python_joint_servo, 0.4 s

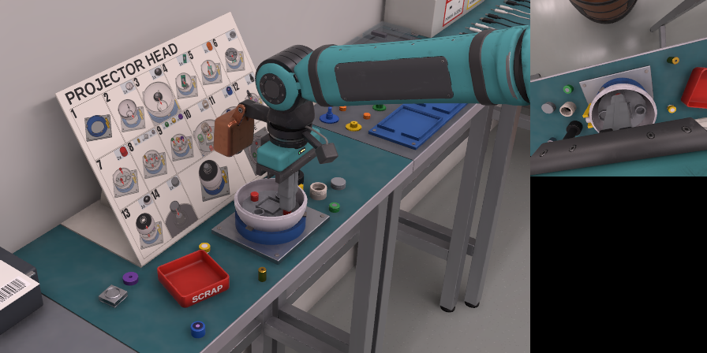R joints -5 -2 111 0 70 -2, 620 47 69, 0 0 -100, -12 99 0, 0. Camera -72 837 803, 57 -61 -55, -73 -69 1
arm.servo_j([-0.084, -0.031, 1.943, 0.000, 1.227, -0.034])
arm.gripper.move(0.000)

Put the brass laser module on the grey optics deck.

arm.servo_j([-0.142, -0.057, 1.934, -0.002, 1.264, -0.038])
arm.gripper.move(0.023)
